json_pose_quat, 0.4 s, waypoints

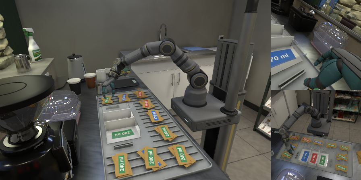R 585 -89 74, 0 31 -95, 92 37 12, 25, tips 13 14 105, 13 65 105, 5 36 63. Base. Camera 632 835 509, -20 -89 -40, -97 24 -3
{"arm": {"position": [0.585, -0.089, 0.074], "rotation": [0.089, -0.546, -0.823, -0.130], "gripper": 0.025, "thumb": [0.013, 0.014, 0.105], "index": [0.013, 0.065, 0.105], "middle": [0.005, 0.036, 0.063]}, "base": [0.000, 0.000, 0.000]}

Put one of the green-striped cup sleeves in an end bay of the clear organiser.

{"arm": {"position": [0.596, -0.149, 0.047], "rotation": [0.122, -0.741, -0.641, -0.157], "thumb": [0.013, 0.013, 0.105]}}
